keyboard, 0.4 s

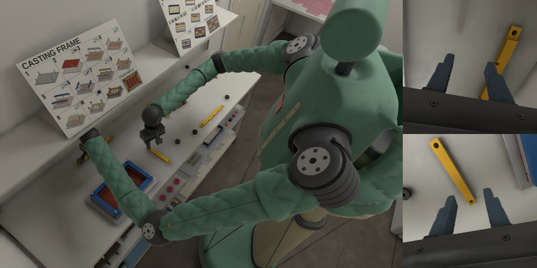R -112 1092 790, 0 100 0, -76 0 -65, 40. L -384 1150 716, -12 99 9, -84 -15 53, 46. Base. Camera 2027, 9 78 62, 99 -12 0

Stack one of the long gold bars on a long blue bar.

R> d69 w95 e6 z4 L> a15 f11 w76 k4 e1 l5 B 0 0 0.1
